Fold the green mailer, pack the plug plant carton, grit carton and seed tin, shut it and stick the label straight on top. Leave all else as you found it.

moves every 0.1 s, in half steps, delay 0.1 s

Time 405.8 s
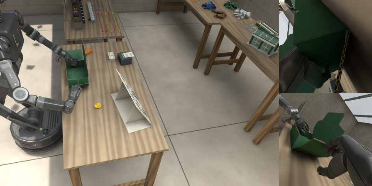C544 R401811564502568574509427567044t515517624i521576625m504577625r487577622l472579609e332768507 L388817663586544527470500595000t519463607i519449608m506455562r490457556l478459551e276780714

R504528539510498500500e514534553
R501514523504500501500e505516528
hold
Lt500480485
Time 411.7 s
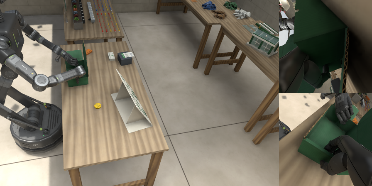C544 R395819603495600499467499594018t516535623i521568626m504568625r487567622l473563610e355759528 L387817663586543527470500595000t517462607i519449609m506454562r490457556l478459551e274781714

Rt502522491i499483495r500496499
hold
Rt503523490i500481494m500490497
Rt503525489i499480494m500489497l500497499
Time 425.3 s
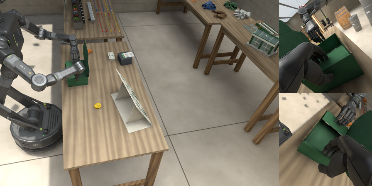C544 R396806598496600500467499594030t515524624i521569626m504569625r488570622l473572610e356753522 L377812658506591459474541587045t515483624i521424626m504422626r487423622l472421609e296776713

L504524491539502510500
L503524492539502510500t500497500i500501500r500503500l500502500
Ri500499499 L499518497530502509500t500495500m500501500r500505500l500504500
L499514504523502506500t500495500m500501499r500505500l500504500
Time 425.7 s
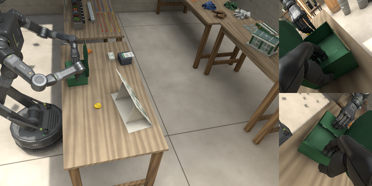C544 R396806598496600500467499594031t515524624i521570626m504570625r488570622l473572610e356753522 L377816658499599485473514595044t515482624i521423626m504422626r487424622l472422609e302773713

Rm500507504 L499512509517502504500t500495499i500504499m500503499r500504500l500505500
L499510509515500503500t500495499i500505499r500502500
L499508509511500502500t500495499i500506499m500503500l500503500
L498506511506500502500m500503500r500502500l500502500
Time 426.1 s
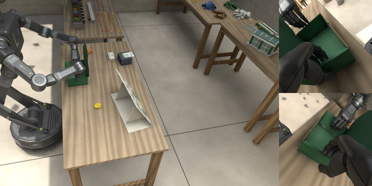C544 R396806598496600500467499594030t515524624i521569625m504570625r488570622l473572610e356753522 L376819659496600496474502596035t515476624i521426625m504425625r487428622l472427609e304772713

L498504511t500497500l500502500
L498500511t500497500i500505500m500502500l500502500
L498498511m500502500l500502500
Lt500497499i500506499m500503499r500502499l500502500
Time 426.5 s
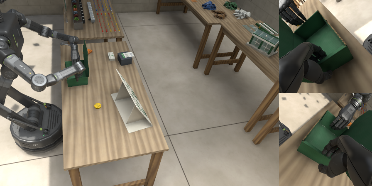C544 R396806598496600500467499594030t515524624i521569625m504570625r488570622l473572610e356753522 L376819661495600498474501596030t515472624i521427625m504427625r487429622l472430609e304771714

L499498504t500495499i500507499m500504499l500503500
Lt500495499i500508499m500504499
R500498500500500500500m499506503 L500500500t500495499i500508499
Lt501495499i500509499m500504500
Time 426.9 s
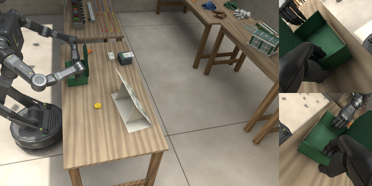C544 R396806598496600500467498594030t515524624i521569625m504570626r488570622l473572610e356753522 L376819661495600498474501597023t515467623i521429626m504429625r487430621l472432609e304771714

Lt501494498i500509498m500504499l501502500
Lt501492498m500504500r500501500
Rm500502500 Lt501490497i499509498m500504499l500502500
Rm500501500 Lt501489497
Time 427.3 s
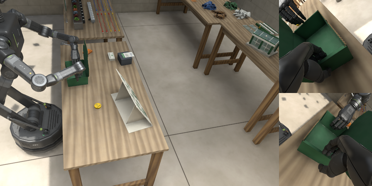C544 R397805598496600501467498594031t515524624i521569625m504573627r488570622l473572610e356753522 L376820661495600498474501596019t516466623i521432625m504432625r487431621l473434609e304772714

R497508501497500501500 L496498502t501488496i499510498m500504499r500501500l500501500
R497516498494502501500m499500500 L494496505t501487496i500511497m500505499
R495520497 Lt501486496i500512497r500501500l500501500
Rm500500501 L497498505t501485495i500514496m501507498r500502500
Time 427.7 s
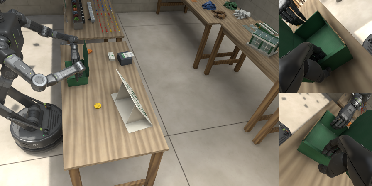C544 R396806599496600500468499595031t515524624i521569625m504571625r488570622l473572610e356754523 L375819662495600498474501596018t515465622i521431626m503431625r487432621l472435609e303771714

Rm500500501
Lt502484494i500515496m501508497
Ri500501501m500500502 Lt502483493i499516495r500502500
Lt502482493m500509497r500503499
hold
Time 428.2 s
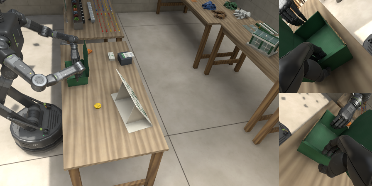C544 R396806599496600500468498595030t515524624i521568625m504571625r488570622l473572610e356754522 L375819662495600498474501596018t516464623i521432626m504432625r487433621l472436609e303771715

Rm500499502 Lt502480492i500518495
hold
Lt502478491m501509497
R497518493493500503500i500502500 Lt503477490i499519494m501510497
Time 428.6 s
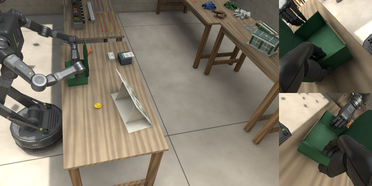C544 R396806599496600500468498595030t515524624i521568625m504571625r488570622l473572610e356754522 L375819662495600498474501597017t515464623i521432626m504432625r487433621l472436609e303771715

Rm501499502
Rm501498502 Lt503476488i499520493m500511496
hold
Ri500499500
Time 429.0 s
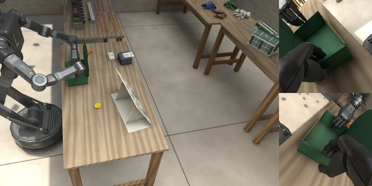C544 R396806599496600500468498595031t515524624i521570625m504569625r488570622l473572610e356754523 L375819662495600497474501597016t516463622i520432625m504432625r487433621l472436609e303771715

Ri500499500
hold
hold
Rm500500503
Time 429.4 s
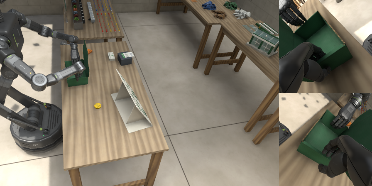C544 R396806599496600500468499595030t515524624i521569625m504569625r488570622l473572610e356754523 L375819662495600497474501597014t515462622i520433625m504433624r487434621l472436609e303771715

hold
hold
Rm499501502
hold
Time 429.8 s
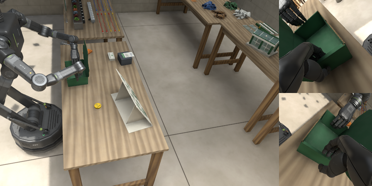C544 R396806599496600500468499595030t515524624i521569625m504568625r488570622l473572610e356754523 L375819662495600498474501597013t515462621i520434625m504434624r487434620l472436609e303771715

hold
Rm500502502
Lt503476489i500520494m501510497r500502500l500502500
hold
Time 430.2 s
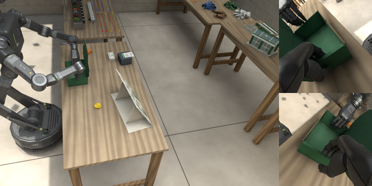C544 R396806599496600500467499595030t515524624i521569625m504569625r488570622l473572610e356754523 L375819662495600498474501597012t515462621i521435625m504435624r487435620l472436609e303771715

hold
hold
Lt503476489i499518494m500509497r500502500l500502500
Rm500502503
